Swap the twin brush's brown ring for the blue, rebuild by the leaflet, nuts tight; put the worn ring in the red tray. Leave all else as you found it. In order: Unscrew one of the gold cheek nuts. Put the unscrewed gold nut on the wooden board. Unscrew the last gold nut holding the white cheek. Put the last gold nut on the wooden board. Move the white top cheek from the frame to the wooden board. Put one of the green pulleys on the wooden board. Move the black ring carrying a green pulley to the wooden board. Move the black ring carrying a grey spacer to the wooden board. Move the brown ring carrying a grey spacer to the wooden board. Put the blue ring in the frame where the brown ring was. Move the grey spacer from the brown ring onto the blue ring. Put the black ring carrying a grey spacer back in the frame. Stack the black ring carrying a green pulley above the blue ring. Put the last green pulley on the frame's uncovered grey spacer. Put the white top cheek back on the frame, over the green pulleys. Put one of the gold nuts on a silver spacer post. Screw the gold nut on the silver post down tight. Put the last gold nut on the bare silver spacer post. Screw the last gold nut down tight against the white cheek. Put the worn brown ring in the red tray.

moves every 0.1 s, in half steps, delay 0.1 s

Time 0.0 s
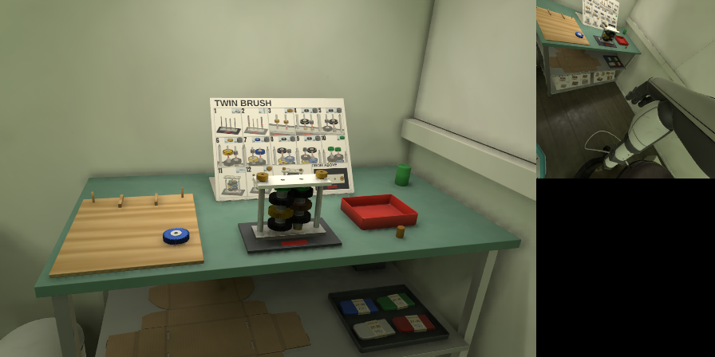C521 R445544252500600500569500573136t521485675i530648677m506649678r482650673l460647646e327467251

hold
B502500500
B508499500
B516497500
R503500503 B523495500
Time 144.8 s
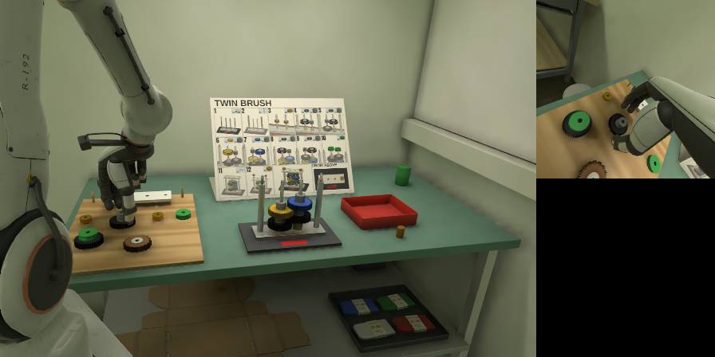C521 R421604459500600500437500577068t521523676i533612678m509612678r486557593l470556583e441471358

R500518497t500500501r500500501l500500501
Rt500502500i500499500m500499500
Rt500499500
R501498499
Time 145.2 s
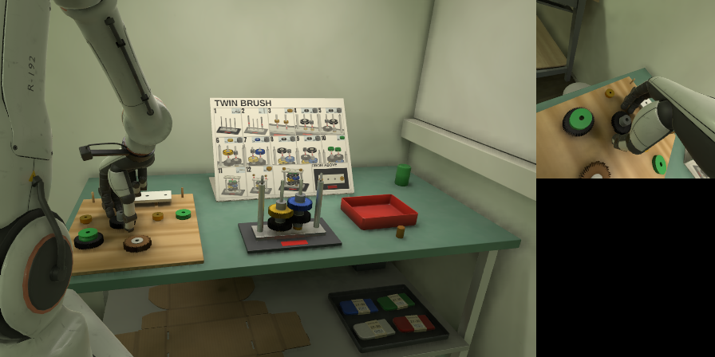C521 R421608459500600500437500577064t522525677i533610678m509610678r486557594l470556584e441472361

Rt500499500
hold
R501498499
hold
hold
R501498499
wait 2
R500500497t500506500i500494500m500494500
Rt500511500i500489500m500489500
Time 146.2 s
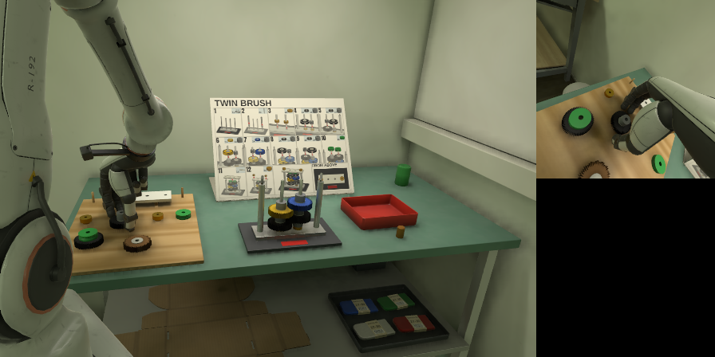C521 R421608459500600500437500577064t521524677i533609678m509609678r486557594l470556584e441472361

Rt500501500i500499500m500499500
R501500499t500504499i500499499m500499499r500500499l500500499
Rt501509498i500498499m500497498r500500496l500500496
Rt501515498i500493499m499493499l501501496
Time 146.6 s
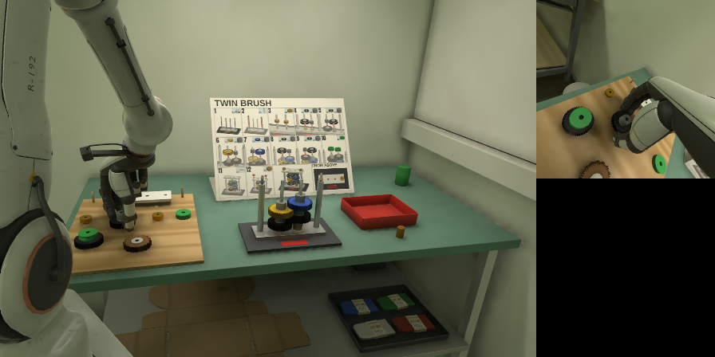C521 R421608459500600500437500577054t522529676i533604678m509604678r486557593l470556584e441473362

Rm499493499r500500496l501501496
R500494497i499493499r500500496l501501496
R503486497i499493499m500493498r500500496
R520464498500502500500r500501496l500501497
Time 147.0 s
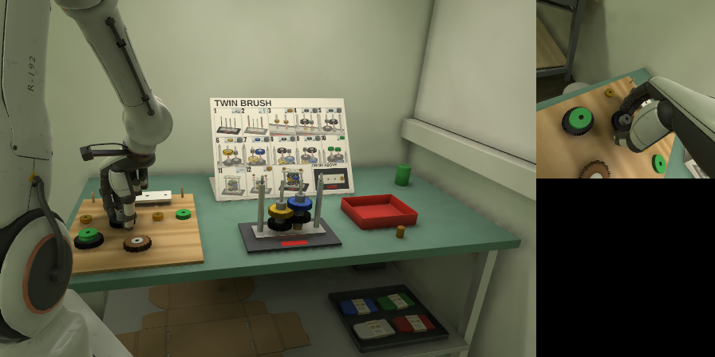C521 R421607459500600500437500577051t522531677i534603678m508603678r486557587l470557578e441472361

R541446497500506500500r500501496l500501497
R564438495500510500500
R582444494499512501500r499501496l500501497
R591450495499512501500
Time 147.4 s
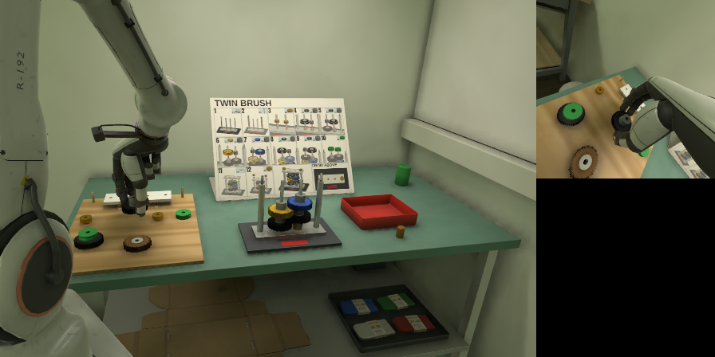C521 R431597458500600501441499581051t522531677i534603678m509603678r486558583l470558575e442470354

R595454493499512499500
R596454495499514499500r500502498l500501499
R594454495499514499500
R594454495499514499500
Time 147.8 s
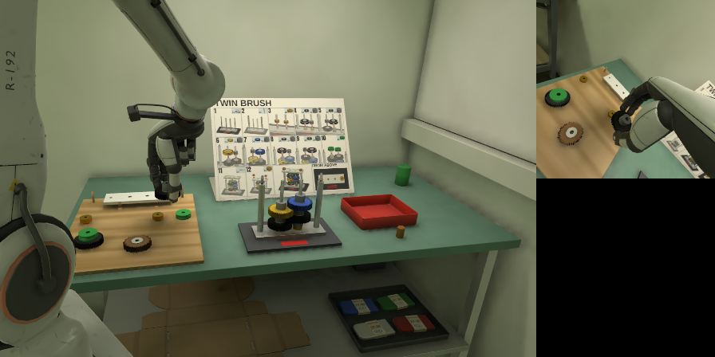C521 R451587458499600501449499586051t522531677i534603678m509603678r486559580l469559573e444469348

R598454493499514499500t500513497r499502499
R595456493499512499500
R595458493497512497500
R595460493497514497500
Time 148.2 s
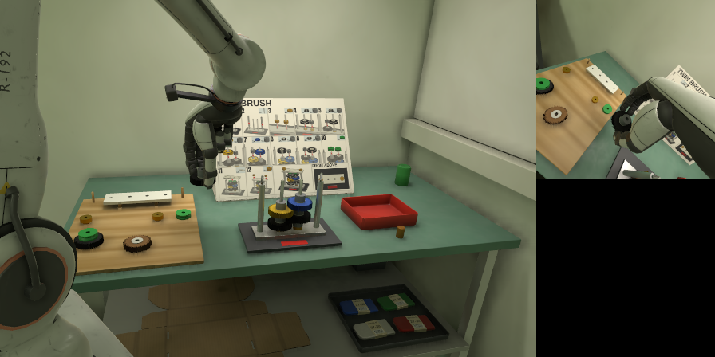C521 R472577457499600501457499591051t521531676i534603678m509603678r485561579l469560572e447469346

R598460493499514499500
R598462493499514499500
R598466493499514499500
R598474493499514499500
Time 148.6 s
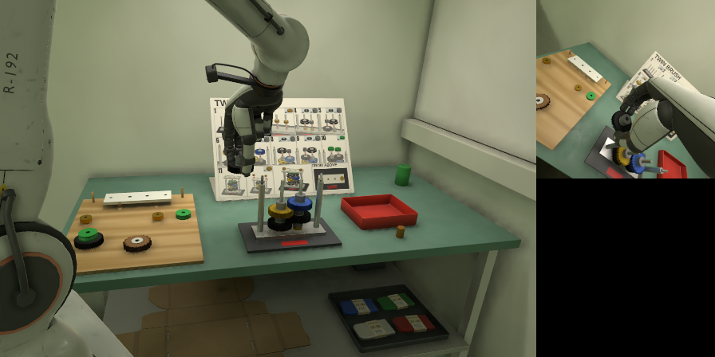C521 R493569456499600500467499595051t521531676i534603678m509603678r485561579l469560572e451469347

R596482495499512499500
R578502496499510499500
R557520496500508497500
R530530497
